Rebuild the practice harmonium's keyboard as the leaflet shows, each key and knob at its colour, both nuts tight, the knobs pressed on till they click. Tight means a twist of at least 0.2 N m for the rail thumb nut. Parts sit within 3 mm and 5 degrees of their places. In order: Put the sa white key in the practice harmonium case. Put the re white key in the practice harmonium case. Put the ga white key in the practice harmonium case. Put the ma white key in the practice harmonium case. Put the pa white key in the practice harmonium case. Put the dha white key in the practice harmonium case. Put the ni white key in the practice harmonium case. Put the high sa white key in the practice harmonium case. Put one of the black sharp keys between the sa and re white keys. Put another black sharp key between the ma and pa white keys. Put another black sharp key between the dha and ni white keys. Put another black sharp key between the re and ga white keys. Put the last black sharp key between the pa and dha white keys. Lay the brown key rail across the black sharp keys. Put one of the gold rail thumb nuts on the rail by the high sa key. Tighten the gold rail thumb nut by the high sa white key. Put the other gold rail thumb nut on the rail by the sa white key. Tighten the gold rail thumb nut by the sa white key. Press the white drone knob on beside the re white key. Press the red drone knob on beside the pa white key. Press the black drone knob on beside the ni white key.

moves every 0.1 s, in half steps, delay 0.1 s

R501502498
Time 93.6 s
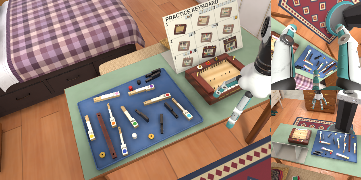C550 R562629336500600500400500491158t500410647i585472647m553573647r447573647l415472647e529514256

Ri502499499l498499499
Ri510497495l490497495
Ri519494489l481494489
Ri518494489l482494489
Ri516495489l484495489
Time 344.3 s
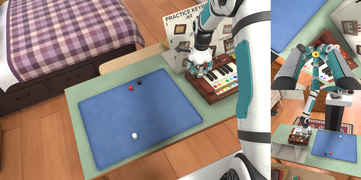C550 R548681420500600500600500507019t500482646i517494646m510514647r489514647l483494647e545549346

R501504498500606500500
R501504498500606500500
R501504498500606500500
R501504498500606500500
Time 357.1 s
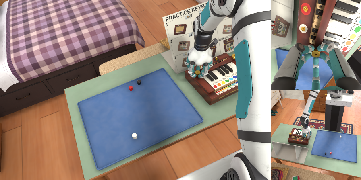C550 R548682420500600500470500405023t500480647i519494647m512515647r489516647l480494646e545549346

R501500498500558500500t500505500i495502500m499499499r500499500l504501500
R501500498500586500500t500499500i500500499l504501500
R501502498500598500500t500502499i497501498m497497498r502497498l502500499
R499502497500600500500t500505497i492503496m493492496r506492496l506502497
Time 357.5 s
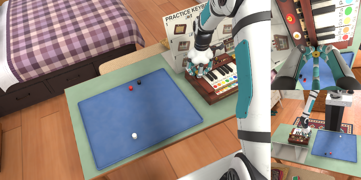C550 R548681420500600500422500437023t500481647i518494647m512515647r489516647l482494647e545549346

R501502498500600500500t500510495i487505493m490488492r508489493l510503493
R501500498500600500500t500511494i485506492m489487491r509487492l513504492
R501500498500600500500
R500500500500600500500t500510495m490488492r509488492
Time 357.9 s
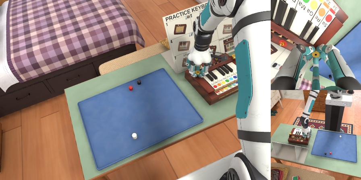C550 R548682420500600500400500508020t500482646i516494647m511514647r489515647l483495646e545549346

R500500500500600500500
R500500500501600498500
R501500498501602498500
R501500498500602500500
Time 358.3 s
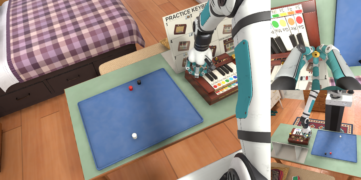C550 R548682420500600500435500576020t500482646i516494647m511514647r489514646l483494646e544549346

R501500498500600500500
R501500498500600500500
R501500498502600501500r510489493
R501500498502600501500
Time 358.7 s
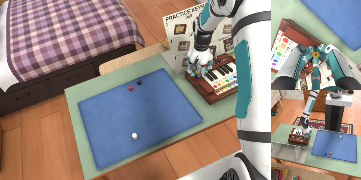C550 R548682420500600500506500600020t500482646i516494647m511514647r489515646l483494646e545549346

R501500498500600500500
R500500500500600500500
R501500498500600500500
R501500498500600500500i487507492
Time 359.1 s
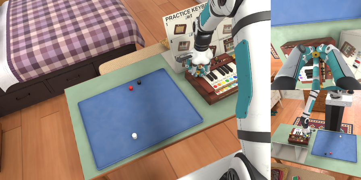C550 R548682420500600500574500568020t500482646i516494647m511514647r490515647l483495646e544549346

R501500498500600500500
R501500498500600500500
R501500498500600500500
R501500498500600500500
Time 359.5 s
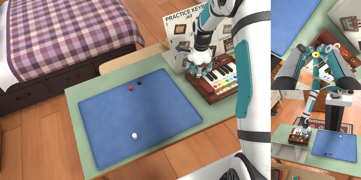C550 R548682420500600500600500498020t500483646i516494647m511514647r490515647l483495646e544550346

R501500498500600500500
R501500498500602500500
R501500498502602501500
R501500498502600501500
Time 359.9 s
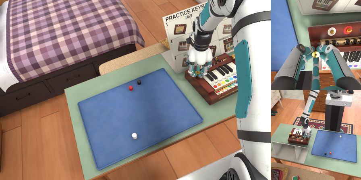C550 R548682420500600500570500428020t500483646i516494647m511514647r490515647l483495646e545549346

R501500498500600500500r510489492l512503494
R501500498500590500500
R501500498500552500500
R501500498500518500500
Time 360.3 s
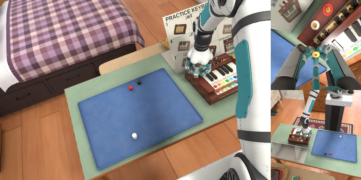C550 R548682420500600500516500401020t500483646i516494647m511514647r490515647l483494646e545550346

Rt500509496i489506494m491490493r509491493l511502495
Rt500507497i491506495m492492495r508492495l509501496
R501500498500498500500t500505497i494504496m494494496r506494496l506501497
R501500498500496500500t500502499i498501499m498498499r502498499l502501499
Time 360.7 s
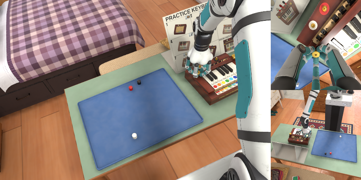C550 R548682420500600500515500401020t500482647i517494647m511514647r489515647l483494646e545550346

R501502498500492500500t500500499i500499500m501500500r500500499l500500499
R501502498500486500500t500499500r500501500l499500500
R501502498500472500500i501500500m501500500r500501500
R501500498500440500500t500499500m501501500r500501500l499500500
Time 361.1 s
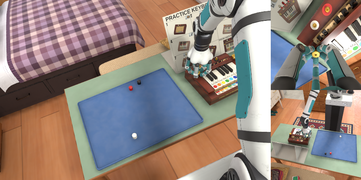C550 R548682420500600500527500404023t500481647i518494647m512515648r488516647l481494646e544550346

R499500497502412501500t500497499i503499499m502503499r499503499l497499499
R499502497502402501500t500496499r498503499l496499499
R501502498500400500500t500497500r499502500l498500500
R503500499500400500500i502499500m501502500
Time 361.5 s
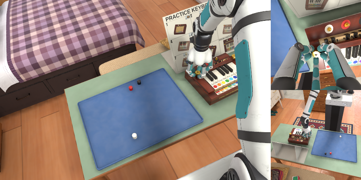C550 R548682420500600500584500445029t500477646i520493646m514518647r487519646l478493646e544549346

R501500498500400500500m500501500
R501500498500400500500
R500500500500400500500
R500502500500400500500
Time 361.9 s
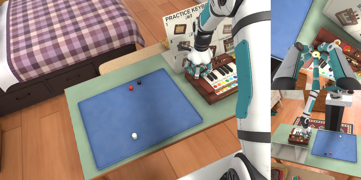C550 R548682420500600500598500519030t500477647i522492646m514518647r487519647l478493646e544549346

R501502498500398500500m499500500
R501500498500398500500
R501500498500400500500
R501500498500400500500
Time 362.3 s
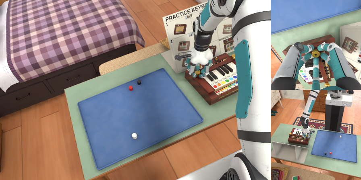C550 R548682420500600500557500582030t500477647i522492646m513519647r487519647l478493646e544549346

R501502498500400500500
R501502498500400500500
R501500498500400500500
R501500498500400500500
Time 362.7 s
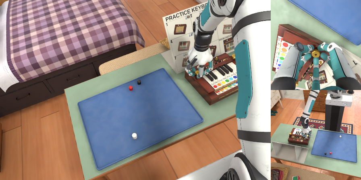C550 R548682420500600500483500599030t500477647i522492646m513519647r487519647l478493646e545549346

R501500498500398500500
R501502498500398500500
R501502498500400500500
R501500498500400500500
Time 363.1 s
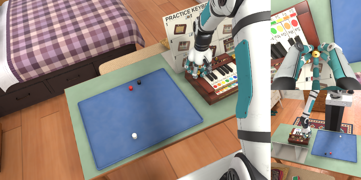C550 R548682420500600500419500559030t500477647i522492646m513519647r487519647l478493646e545550346

R501500498500400500500
R501500498500400500500
R499502497500400500500
R499502497502398501500
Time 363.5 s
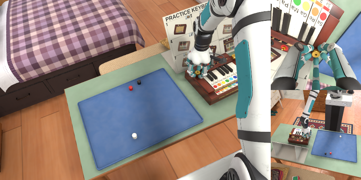C550 R548682420500600500401500485030t500477647i522492646m513519647r487519647l478493646e545550346

R501500498502398501500
R501500498501400498500
R501500498501400498500
R501502498500400500500
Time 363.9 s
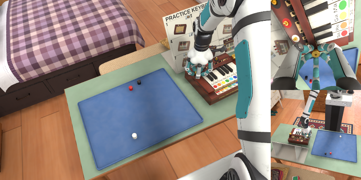C550 R547682420500600500440500420030t500477647i522492646m513519647r487519647l478493646e544549346

R501500498500412500500
R501500498500450500500
hold
hold
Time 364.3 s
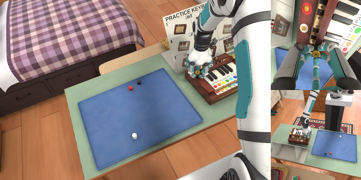C550 R548682420500600500477500403030t500477647i522492646m513519647r487519647l478493646e544549346

R500502500500504500500i500501500m500499500r500499500
R500500500500510500500t500504500i497502500m498497500r502496500l503501500
R500500500500518500500t500505500i496502500m497496500r503495500l504501500
R501500498502528501500t500505500m497496500r503495500
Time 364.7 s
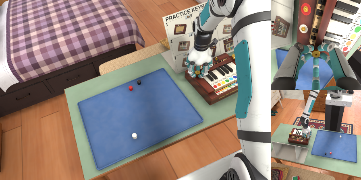C550 R548682420500600500470500405025t500480647i520494646m512517647r488517647l480494646e544550346

R499502497502558501500t500505500i495501500m499499500r504495499l504501500
R501502498500586500500t500501500i499500500r500499499l504501500
R501502498500598500500t500503499i497501499m497496498r502495498l503501499
R501502498500600500500t500506496i492503495m493491494r505491494l507502495
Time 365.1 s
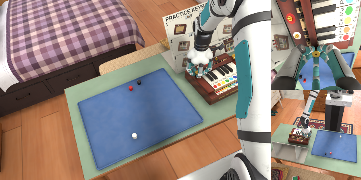C550 R548682420500600500422500437022t500481647i518494647m512516647r489516647l482495647e544549346

R501502498500600500500t500510495i487505493m490487492r509486492l512503493
R501500498500600500500t500510494i487506492m490488492r509486491l513504492
R501500498500600500500l512504494
R501500498500600500500r508488492
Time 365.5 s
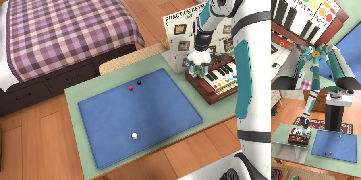C550 R548682420500600500400500508020t500482646i517494646m511514646r490514647l483495646e544550346

R501500498500600500500
R500500500502600501500l512504493
R500500500502600501500
R500500500500602500500
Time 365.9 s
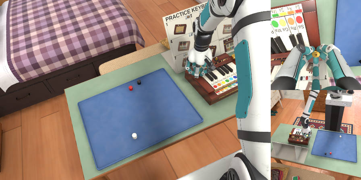C550 R548682420500600500434500575019t500482646i517494646m511514646r490514647l483494646e544550346

R498500499500602500500
R498500499500600500500
R501500498500600500500
R501500498502600501500
